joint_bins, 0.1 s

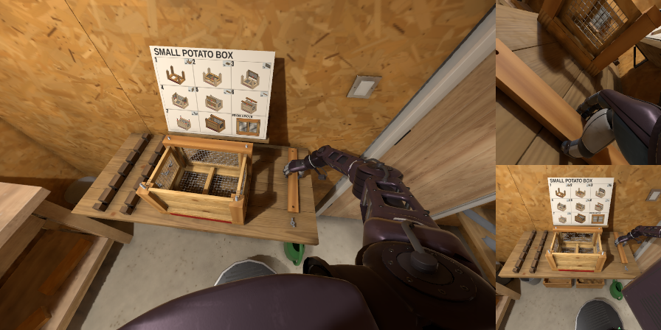R joints 49 45 -82 42 133 -51 -103, 493 -312 14, 4 -2 -100, 35 94 -1, 41, tips 13 11 105, 17 65 106, 3 65 106, -11 65 102, -23 64 92. Torso joints 870. Base. Head -11 54. Camera 122 -18 701, 57 -11 -81, -20 -98 0

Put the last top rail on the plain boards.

128 128 128 128 128 128 128 76 128 133 126 128 125 127 128 126 128 128 128 128 128 128 128 128 128 128 128 128 128
